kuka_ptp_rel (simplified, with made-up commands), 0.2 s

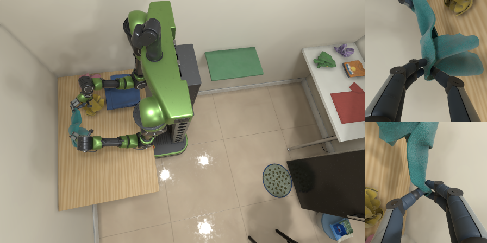R joints -15 4 120 4 -105 -9, 586 -66 284, 78 37 -50, 46 21 86, 0, tips 0 -8 145, 12 6 147, -12 4 146. L joints 1 6 119 14 -109 -34, 585 121 290, 67 -55 -51, -39 32 -86, 0, tips 0 8 147, 12 -6 148, -12 -9 149. Torso joints 728. Base. Camera 72 476 1524, -13 -27 -95, -98 18 9

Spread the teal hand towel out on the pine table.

R: PTP_REL {A1 0.19, A2 0.05, A3 -0.16, A4 0.13, A5 0.06, A6 -0.13}
L: PTP_REL {A1 -0.16, A2 0.11, A3 -0.17, A4 -0.10, A5 0.03, A6 0.10}
SET_base({forward -25.8, left 34.6, turn_left 0.19})
